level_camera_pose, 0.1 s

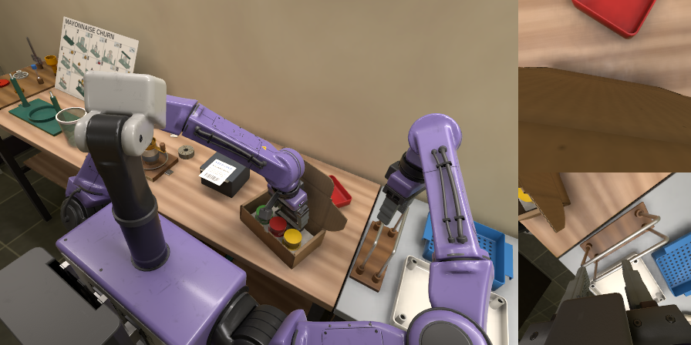R 334 517 440, 0 100 0, 81 0 58, 49. L 128 654 539, 21 96 19, 67 0 -74, 85. Base. Camera 721, 4 69 73, 100 -6 0
R584629360500600500581500558049 L532664385521596519567500426085 B500500500

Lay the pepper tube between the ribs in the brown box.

R583629360500600500581500558049 L532667385522596519567500426083
